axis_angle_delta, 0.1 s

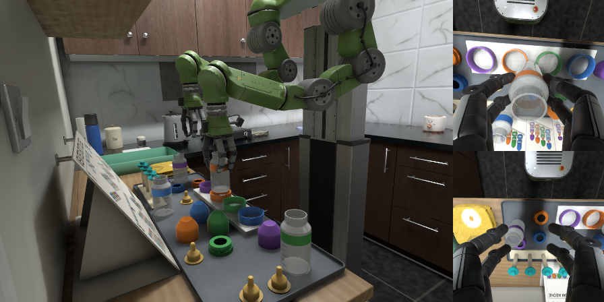R 430 -189 206, 0 0 -100, -3 100 0, 60, tips 18 -38 147, 18 38 146, -18 38 146, -18 -38 146. L 465 81 140, 1 1 -100, -4 100 1, 39, tips 19 28 146, 18 -27 146, -18 -27 146, -18 28 146. Base. Camera 804 759 354, -46 -86 -22, -87 48 -5

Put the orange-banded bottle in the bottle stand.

right position: 0.0 0.0 0.0; gripper: 6.0; thumb: 0.0 0.0 0.0; index: 0.0 0.0 0.0; middle: 0.0 0.0 0.0; ring: 0.0 -0.1 0.0
left position: -1.4 -3.2 -1.0; rotation: -0.62 0.54 -0.57 0.9; gripper: 2.4; thumb: 0.0 -0.8 -0.2; index: 0.0 1.3 -0.3; middle: 0.0 1.2 -0.3; ring: 0.0 -1.2 -0.3
base: 0.0 0.0 0.0
